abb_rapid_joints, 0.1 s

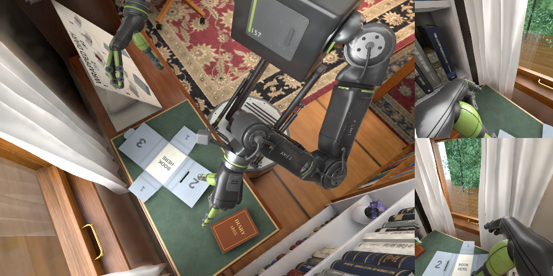R joints 47 71 -28 139 63 -63 84, 429 -153 304, 24 60 -76, 97 -18 17, 96, tips 15 -12 123, 21 106 124, 4 106 125, -13 107 122, -28 104 102. L joints 45 24 -38 117 9 -105 93, 546 166 186, 40 -34 -85, -69 -73 -4, 72, tips 15 12 123, 15 -105 124, 6 -43 74, -10 -40 66, -22 -39 59. Torso joints 365. Base. Camera 601 245 798, -28 -28 -92, -67 75 -2
T_ROB_R: MoveAbsJ [46.7,70.9,-27.6,138.6,62.6,-63.2,84.3], vmax, fine, tool0;
T_ROB_R: g_MoveTo 96.0;
T_ROB_R: Set_thumb [15.0,-12.1,123.1];
T_ROB_R: Set_index [21.1,105.7,124.2];
T_ROB_R: Set_middle [4.0,106.4,125.3];
T_ROB_R: Set_ring [-12.5,106.7,121.6];
T_ROB_R: Set_little [-28.1,104.4,102.2];
T_ROB_L: MoveAbsJ [44.9,24.2,-37.7,116.5,8.9,-105.3,93.5], vmax, fine, tool0;
T_ROB_L: g_MoveTo 71.7;
T_ROB_L: Set_thumb [15.1,12.3,123.0];
T_ROB_L: Set_index [14.9,-105.4,123.6];
T_ROB_L: Set_middle [6.2,-43.4,74.2];
T_ROB_L: Set_ring [-10.2,-40.0,66.1];
T_ROB_L: Set_little [-21.7,-38.7,59.4];
Set_torso [365.4];
Set_base [0.0,0.0,0.0];

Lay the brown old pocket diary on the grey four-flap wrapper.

T_ROB_R: MoveAbsJ [46.6,71.1,-27.5,138.6,62.5,-63.1,84.4], vmax, fine, tool0;
T_ROB_R: Set_thumb [14.9,-12.0,123.1];
T_ROB_R: Set_index [21.1,105.6,124.2];
T_ROB_R: Set_middle [3.9,106.3,125.3];
T_ROB_R: Set_ring [-12.6,106.7,121.6];
T_ROB_R: Set_little [-28.1,104.3,102.2];
T_ROB_L: MoveAbsJ [42.1,26.4,-36.8,114.8,6.6,-108.9,95.3], vmax, fine, tool0;
T_ROB_L: g_MoveTo 72.0;
T_ROB_L: Set_thumb [15.0,11.9,123.1];
T_ROB_L: Set_index [14.8,-105.7,124.1];
T_ROB_L: Set_middle [6.4,-44.0,74.7];
T_ROB_L: Set_ring [-9.5,-40.2,66.3];
T_ROB_L: Set_little [-21.5,-38.7,59.2];
Set_base [0.0,0.2,0.0];
